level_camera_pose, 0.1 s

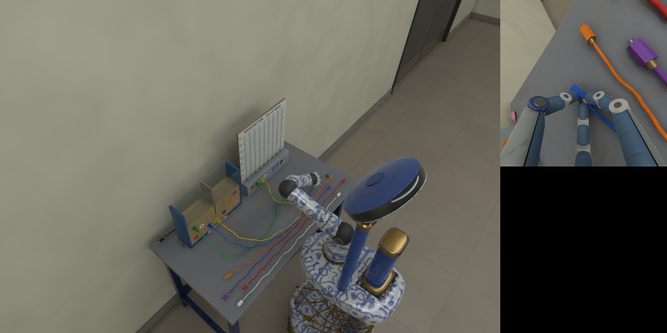R 369 1741 1523, 24 74 63, -27 67 -69, 12, tips 0 -19 147, 10 5 147, -11 5 147. Base. Camera 1768, -2 72 69, 100 3 0
R592935631524574563473567431012t500500500i500500500m500500500 B500500500

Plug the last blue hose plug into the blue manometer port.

R588929631516573566482568429000t500499500i490497497m510497497
